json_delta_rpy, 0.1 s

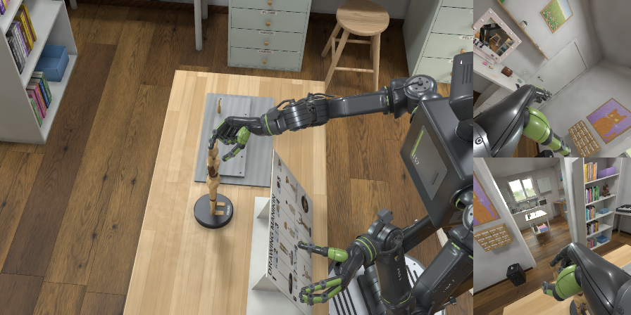R 669 -93 422, 68 41 -61, 57 -82 9, 21, tips 15 22 124, 15 73 126, 6 43 75, -10 40 66, -21 40 59. L 555 305 485, 98 -22 2, -22 -97 -9, 96, tips 15 12 123, 21 -106 124, 4 -106 125, -13 -107 122, -28 -104 102. Base. Camera 839 824 1599, -14 -60 -79, -98 20 3

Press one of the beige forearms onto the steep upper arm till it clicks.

{"right": {"position": {"x": 0.7, "y": 0.7, "z": -2.0}, "grip": 0.21}}
